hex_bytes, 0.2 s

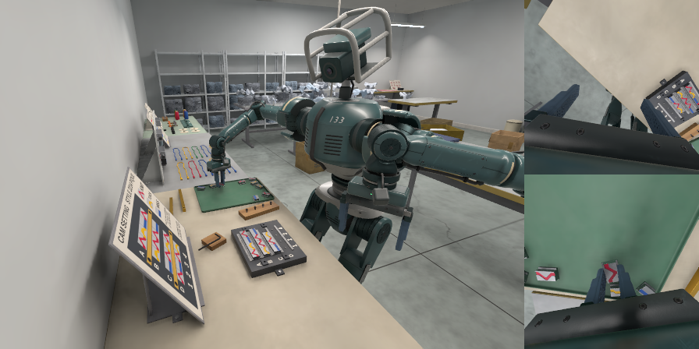R -211 528 1174, 0 100 -1, -70 -1 -71, 21. L 237 341 481, 0 100 0, -82 0 57, 110. Base. Camera 574, 0 38 92, 100 0 0

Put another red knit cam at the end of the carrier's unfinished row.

96387670D7FB7FE870E35800800800800800800000800800800
